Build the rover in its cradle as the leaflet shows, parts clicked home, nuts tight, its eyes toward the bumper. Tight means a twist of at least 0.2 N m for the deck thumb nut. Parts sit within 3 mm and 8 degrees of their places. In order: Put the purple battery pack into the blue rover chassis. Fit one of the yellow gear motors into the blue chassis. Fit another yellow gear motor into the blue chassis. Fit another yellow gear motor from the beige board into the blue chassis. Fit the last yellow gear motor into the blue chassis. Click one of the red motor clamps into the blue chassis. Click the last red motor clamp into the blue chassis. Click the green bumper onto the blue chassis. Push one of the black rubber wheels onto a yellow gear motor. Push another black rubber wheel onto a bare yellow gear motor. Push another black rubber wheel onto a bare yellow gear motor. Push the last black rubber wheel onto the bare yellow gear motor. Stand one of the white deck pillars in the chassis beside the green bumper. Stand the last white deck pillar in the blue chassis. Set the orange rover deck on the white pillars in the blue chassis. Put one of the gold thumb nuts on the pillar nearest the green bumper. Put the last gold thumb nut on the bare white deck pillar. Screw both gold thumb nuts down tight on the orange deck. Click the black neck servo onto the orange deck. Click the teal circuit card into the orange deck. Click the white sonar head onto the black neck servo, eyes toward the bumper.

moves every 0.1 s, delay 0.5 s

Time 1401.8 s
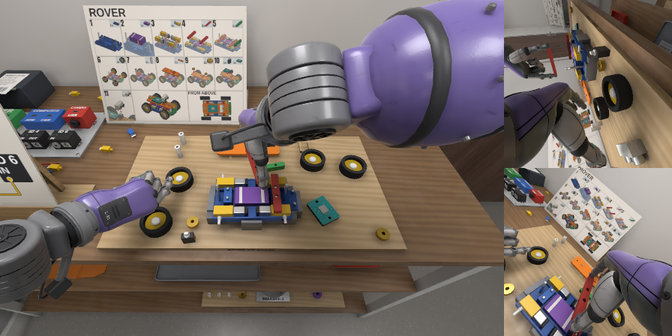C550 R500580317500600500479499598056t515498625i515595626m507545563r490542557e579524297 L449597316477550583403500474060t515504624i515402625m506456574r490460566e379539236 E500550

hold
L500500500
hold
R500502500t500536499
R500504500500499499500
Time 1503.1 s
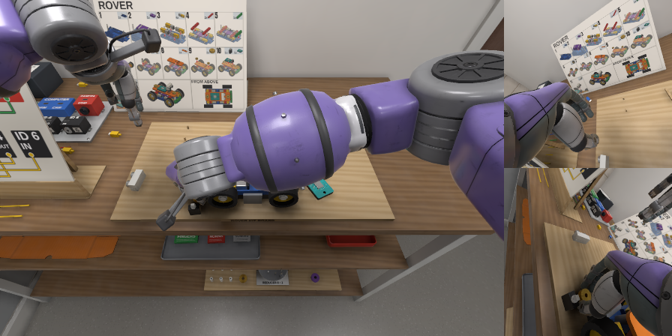C550 R473608319511599512429499570021t515526624i524561627m506565626r490540566e557539301 L446572342500600500541500409031t515476624i524431625m506430625r490460566e396526273 E500550

R502470502500492500500r500500497e509477500
R503473503500487500500t502510498e513478499
R505480502500484500500t502509498r500500497
R506483503500482500500
R505483503500481500500r500501497
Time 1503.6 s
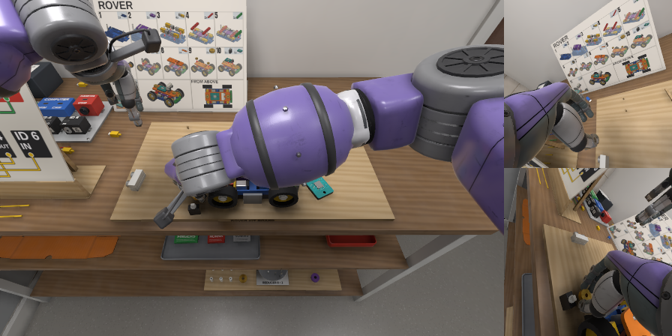C551 R473605319512599512428500570017t514529624i524559626m507562625r490540564e558537301 L446572342500600500541500409031t515476624i524431625m506430625r490460566e396526273 E500550

R505484504499482500500t501511497m499496499
R506485504499482500500t502512497i498493498r500501498
R508484505500482500500t502514496i498492497m500495498r500501498
R509485505500481500500t502513496e510488496
R509485506500481500500t502514496i498490497m500493497r500501499
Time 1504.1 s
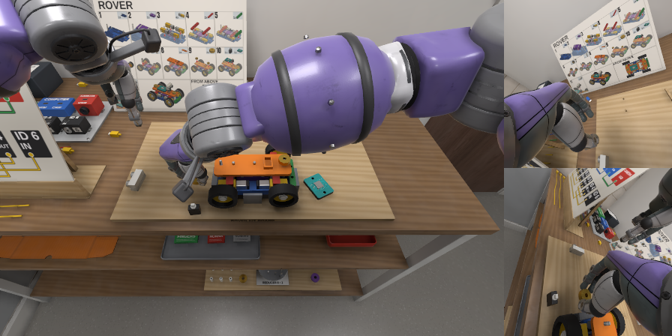C551 R475591320508598516412500548017t515528624i524559626m507563625r490540559e567526300 L446572342500600500541500409031t515476624i524431625m506430625r490460566e396526273 E500550

R509486506500481500500r500501499
R509487506500482500500
R509488506500482500500
R509491506500481499500
R509496506500481499500
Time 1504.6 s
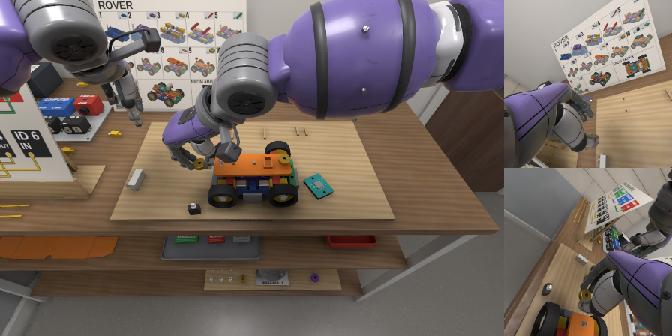C550 R479584323503598517401500517017t515529624i524559626m506562625r490542556e573520298 L446572342500600500541500409031t515476624i524431625m506430625r490460566e396526273 E500550

R508502505500481500500
R507507505500482500500e496514502
R506512504500482500500e494514502
R506515504500482500500e493514502
R505518503500486500500
